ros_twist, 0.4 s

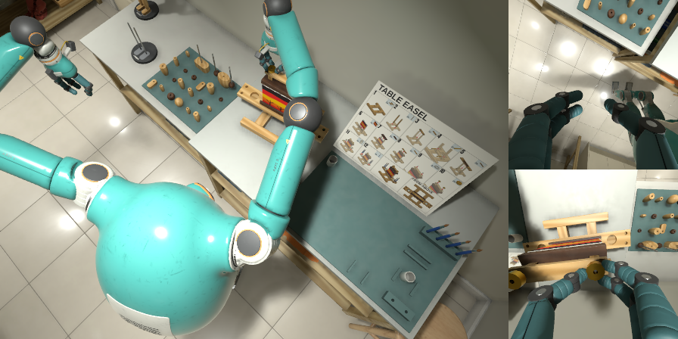R 625 -106 284, 0 0 -100, 33 94 1, 15, tips 0 -16 145, 12 19 147, -12 13 146. L 341 441 302, 0 0 -100, 0 -100 0, 30, tips 0 25 146, 12 -23 147, -12 -23 147. Base. Camera -25 -278 1102, 33 13 -93, 32 -95 -2

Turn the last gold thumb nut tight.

right_twist: {linear: {x: 0.000, y: 0.000, z: 0.000}, angular: {x: 0.00, y: 0.00, z: 0.00}}
right_gripper: {position: 0.018}
right_thumb: {thumb_x: 0.000, thumb_y: -0.044, thumb_z: 0.017}
right_index: {index_x: 0.000, index_y: 0.044, index_z: 0.013}
right_middle: {middle_x: 0.000, middle_y: 0.021, middle_z: 0.004}
left_twist: {linear: {x: 0.000, y: 0.000, z: 0.000}, angular: {x: 0.00, y: 0.00, z: 0.00}}
left_gripper: {position: 0.030}
left_thumb: {thumb_x: 0.000, thumb_y: 0.000, thumb_z: 0.000}
left_index: {index_x: 0.000, index_y: 0.000, index_z: 0.000}
left_middle: {middle_x: 0.000, middle_y: 0.000, middle_z: 0.000}
cmd_vel: {linear: {x: 0.000, y: 0.000}, angular: {z: 0.000}}
